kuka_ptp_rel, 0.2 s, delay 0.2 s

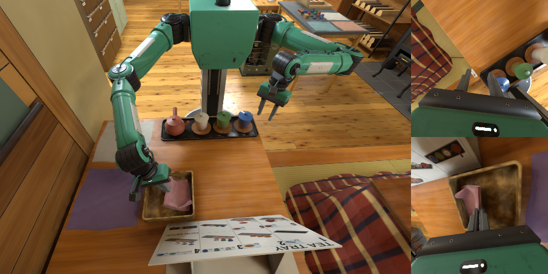R joints 80 30 -82 46 -80 78 -165, 798 -283 82, 6 33 -94, -1 -94 -33, 3. L joints 86 39 -77 109 86 -92 25, 564 125 209, 12 -11 -99, -71 -71 0, 40. Torso joints 532. Base. Camera 1104 -180 725, -64 7 -76, 9 100 2

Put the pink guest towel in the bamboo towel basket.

R: PTP_REL {A1 -0.54, A2 0.03, A3 0.05, A4 -0.90, A5 0.07, A6 -0.29, A7 -1.10}
R: GRIP(0.0)
